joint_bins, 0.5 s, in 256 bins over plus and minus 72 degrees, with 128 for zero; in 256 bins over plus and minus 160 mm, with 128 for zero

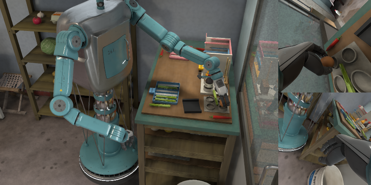R joints 18 39 -37 80 81 -65 -89, 351 -237 708, 0 0 -100, -10 100 0, 19, tips 15 30 124, 24 64 125, 6 64 126. L joints 57 12 -30 40 42 -46 -48, 689 217 850, 24 24 -94, -69 72 0, 38, tips 15 -20 124, 24 -74 125, 6 -73 125. Torso joints 348. Base. Camera 1020 -1059 1836, -46 66 -59, 83 56 -3

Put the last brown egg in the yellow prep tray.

128 128 128 128 128 128 128 51 128 128 128 128 128 128 128 128 128 96 155 133 207 117 99 163 60 127 127 128 127 129 127 128 130 128 128 128 128 128
